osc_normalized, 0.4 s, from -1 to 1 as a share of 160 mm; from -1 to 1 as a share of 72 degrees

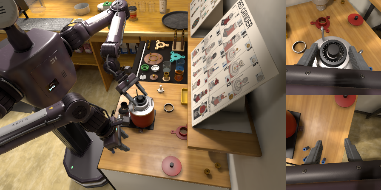R 540 -109 197, 32 20 -93, 53 -85 0, 47. L 492 130 184, 76 -20 -62, -26 -97 -1, 67. Base. Camera 778 -349 856, -32 57 -76, 91 41 -7

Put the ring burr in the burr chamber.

[0.110, -0.344, -0.001, 0.000, 0.000, 0.000, 0.15, -0.202, -0.141, 0.129, 0.017, 0.113, 0.058, 0.41, 0.002, 0.003, 0.002]
